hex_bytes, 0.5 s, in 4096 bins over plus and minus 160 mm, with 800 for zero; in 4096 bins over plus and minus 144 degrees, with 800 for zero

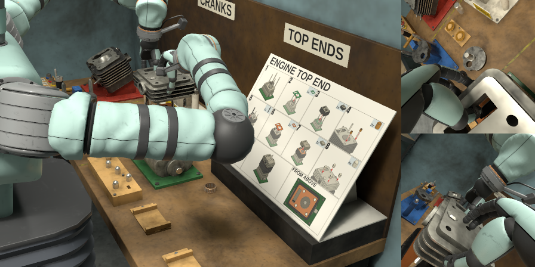R -76 422 1157, -22 90 38, -30 -43 85, 54, tips 14 5 104, 20 72 106, 5 72 105. L -116 458 1260, 19 89 -42, 44 -46 -77, 9, tips 13 -29 102, 27 -51 104, 3 -52 104. Base. Camera 1477, 1 44 90, 100 -2 0

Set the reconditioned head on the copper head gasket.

80F7F18207FB7E27FE83780281280180080080080080080080E7F381E802818819FFF8018028077FA82D7DD8017FA80D800800800
